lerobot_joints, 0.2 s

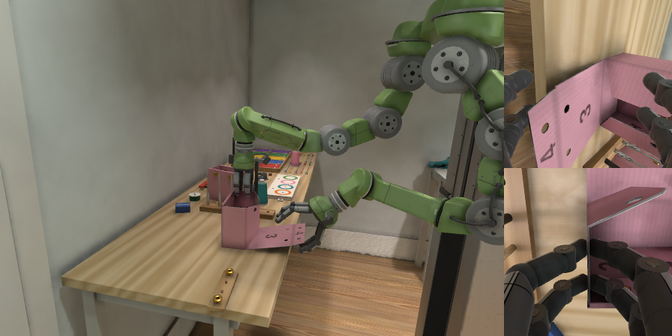R joints -12 19 38 51 52 -138 -25, 587 -92 123, 0 0 -100, 1 100 0, 0, tips 19 -5 146, 18 6 146, -18 6 146, -18 -5 145. L joints -42 -42 27 110 -17 -70 -110, 411 71 68, 76 -1 -65, 65 -1 76, 97, tips 19 57 147, 18 -57 147, -18 -58 147, -18 57 147. Torso joints 779. Base. Camera 403 958 487, 14 -96 -25, -99 -15 2
{"right_j1.pos": -11.9, "right_j2.pos": 19.1, "right_j3.pos": 37.6, "right_j4.pos": 51.2, "right_j5.pos": 52.0, "right_j6.pos": -137.7, "right_j7.pos": -25.2, "right_grip.pos": 0, "right_thumb_x.pos": 18.5, "right_thumb_y.pos": -4.8, "right_thumb_z.pos": 145.6, "right_index_x.pos": 18.4, "right_index_y.pos": 6.1, "right_index_z.pos": 146.1, "right_middle_x.pos": -18.4, "right_middle_y.pos": 5.8, "right_middle_z.pos": 145.5, "right_ring_x.pos": -18.4, "right_ring_y.pos": -5.2, "right_ring_z.pos": 145.5, "left_j1.pos": -42.2, "left_j2.pos": -41.8, "left_j3.pos": 26.6, "left_j4.pos": 110.1, "left_j5.pos": -17.2, "left_j6.pos": -69.6, "left_j7.pos": -110.4, "left_grip.pos": 77, "left_thumb_x.pos": 18.7, "left_thumb_y.pos": 56.6, "left_thumb_z.pos": 146.5, "left_index_x.pos": 18.4, "left_index_y.pos": -56.9, "left_index_z.pos": 146.5, "left_middle_x.pos": -18.4, "left_middle_y.pos": -57.8, "left_middle_z.pos": 146.6, "left_ring_x.pos": -18.4, "left_ring_y.pos": 57.1, "left_ring_z.pos": 146.6, "t1.pos": 779.2, "forward.pos": 0.0, "left.pos": 0.0, "turn_left.pos": 0.0}

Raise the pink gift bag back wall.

{"right_j1.pos": -12.0, "right_j2.pos": 18.9, "right_j3.pos": 37.2, "right_j4.pos": 51.5, "right_j5.pos": 51.6, "right_j6.pos": -137.3, "right_j7.pos": -25.6, "right_grip.pos": 0, "right_thumb_x.pos": 18.5, "right_thumb_y.pos": 24.3, "right_thumb_z.pos": 125.6, "right_index_x.pos": 18.4, "right_index_y.pos": -35.6, "right_index_z.pos": 112.5, "right_middle_x.pos": -18.4, "right_middle_y.pos": -33.8, "right_middle_z.pos": 114.0, "right_ring_x.pos": -18.4, "right_ring_y.pos": 34.7, "right_ring_z.pos": 113.5, "left_j1.pos": -40.5, "left_j2.pos": -42.3, "left_j3.pos": 29.9, "left_j4.pos": 113.0, "left_j5.pos": -13.6, "left_j6.pos": -73.3, "left_j7.pos": -114.1, "left_grip.pos": 78, "left_thumb_x.pos": 18.7, "left_thumb_y.pos": 56.5, "left_thumb_z.pos": 147.2, "left_index_x.pos": 18.4, "left_index_y.pos": -57.2, "left_index_z.pos": 146.5, "left_middle_x.pos": -18.4, "left_middle_y.pos": -56.6, "left_middle_z.pos": 146.4, "left_ring_x.pos": -18.4, "left_ring_y.pos": 57.6, "left_ring_z.pos": 146.6, "t1.pos": 779.0, "forward.pos": 0.1, "left.pos": 0.1, "turn_left.pos": 0.0}
